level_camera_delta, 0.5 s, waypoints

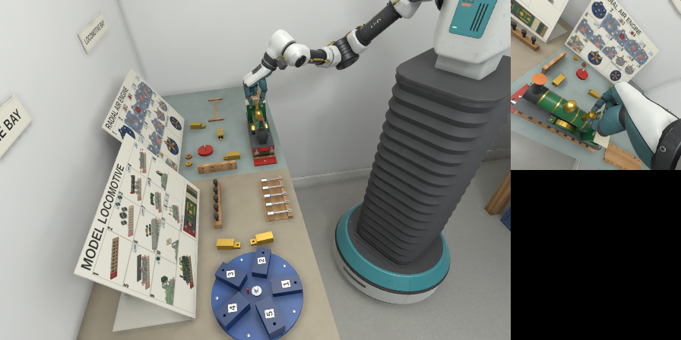R -39 545 974, 0 100 1, -99 0 -12, 5, tips 15 32 125, 16 59 125, 7 45 69, -10 41 62, -22 41 56. Base. Camera 1553, -5 67 74, 100 8 0

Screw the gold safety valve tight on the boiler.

R500500500500500500506t494496499i506504500m500500499r500500500l500500500 B501500500
